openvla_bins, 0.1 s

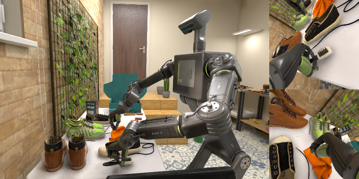R -116 229 989, -3 99 13, -89 -8 44, 0, tips 15 42 124, 24 51 125, 6 50 125, -10 41 60, -21 40 55. L -75 345 761, -14 99 7, 53 13 -84, 3, tips 18 -33 106, 19 -58 108, 6 -44 65, -10 -42 57, -22 -42 52. Base. Camera 467, 2 -99 -13

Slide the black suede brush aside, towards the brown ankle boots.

128 128 128 128 128 128 0 128 128 128 128 128 128 128 128 128 128 128 128 128 128 128 118 129 125 126 141 131 0 128 128 128 128 128 128 128 128 127 128 128 128 128 128 128 128 128 128
